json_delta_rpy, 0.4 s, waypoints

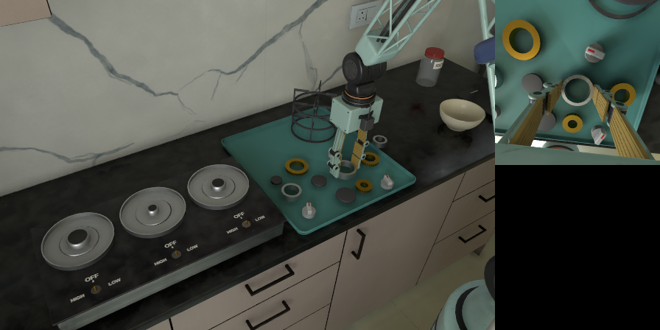R 614 -43 884, 0 0 -100, 0 -100 0, 71. Camera -103 714 1737, 66 -37 -65, -50 -87 -1

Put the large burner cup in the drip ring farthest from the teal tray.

{"arm": {"position": {"x": 1.5, "y": 16.8, "z": 31.3}, "grip": 0.36}}
